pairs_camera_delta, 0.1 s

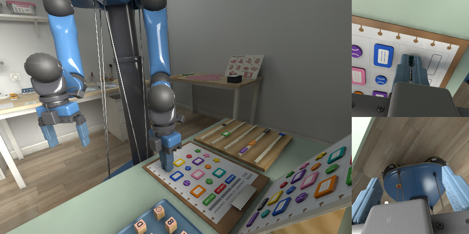R -332 78 518, 5 93 37, -100 3 6, 94. L -27 156 530, 6 93 37, -69 -23 68, 5. Base. Camera 362, -5 -93 -37

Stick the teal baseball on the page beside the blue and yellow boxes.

L: position x=+0 y=+2 z=+1 grip=+2 | base forward=+0 left=+0 turn_left=+0.0
